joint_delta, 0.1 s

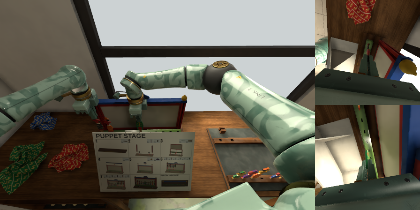R joints 88 14 -103 75 -117 91 -39, 501 -57 225, 0 0 -100, 96 -29 0, 4. L joints 81 20 -82 64 113 -108 -28, 560 144 253, 0 0 -100, 96 -28 0, 4. Torso joints 487. Base. Camera 105 -25 689, 69 -22 -69, -31 -95 0

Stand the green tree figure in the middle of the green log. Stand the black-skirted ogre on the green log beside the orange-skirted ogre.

R499498500494501499496496 L499497501493498501495496 B500500500
